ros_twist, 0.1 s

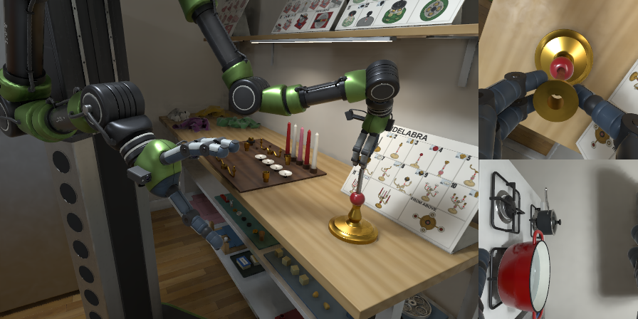R 437 -286 342, 97 -18 -14, 14 -2 99, 126, tips 0 -75 146, 12 74 147, -12 74 147. L 604 261 229, -16 -4 -99, 29 95 -8, 20, tips 0 19 146, 12 -18 146, -12 -18 147. Base. Camera 612 -606 535, -38 85 -36, 91 41 0

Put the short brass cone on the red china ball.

right_twist: {linear: {x: 0.000, y: 0.000, z: 0.000}, angular: {x: 0.00, y: 0.00, z: 0.00}}
right_gripper: {position: 0.126}
right_thumb: {thumb_x: 0.000, thumb_y: 0.000, thumb_z: 0.000}
right_index: {index_x: 0.000, index_y: 0.000, index_z: 0.000}
right_middle: {middle_x: 0.000, middle_y: 0.000, middle_z: 0.000}
left_twist: {linear: {x: 0.000, y: -0.002, z: -0.022}, angular: {x: 0.00, y: 0.00, z: 0.00}}
left_gripper: {position: 0.018}
left_thumb: {thumb_x: 0.000, thumb_y: 0.000, thumb_z: 0.000}
left_index: {index_x: 0.000, index_y: 0.000, index_z: 0.000}
left_middle: {middle_x: 0.000, middle_y: 0.000, middle_z: 0.000}
cmd_vel: {linear: {x: 0.000, y: 0.000}, angular: {z: 0.00}}
